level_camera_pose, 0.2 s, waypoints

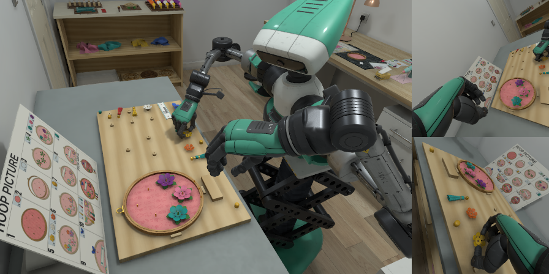R -37 661 856, 0 100 0, -52 -1 -85, 15, tips 17 25 107, 17 67 108, 7 44 67, -10 40 60, -21 40 54. L 63 347 365, -23 97 11, 88 26 -40, 12, tips 15 -33 125, 21 -60 125, 4 -60 126, -12 -61 122, -28 -63 109. Base. Camera 1504, 4 61 79, 100 -6 0
R491665464500600500448499415015t500500500i500500500m500500500r500500500l500500500 L516587341477597511588526460012t500500500i500500500m500500500r500500500l500500500 B500500500

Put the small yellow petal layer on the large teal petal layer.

R491659461500600500447500415001t500505498i501494497m500500497r500501497l500501498 L516587341477597512588526460012m500500499 B500501500
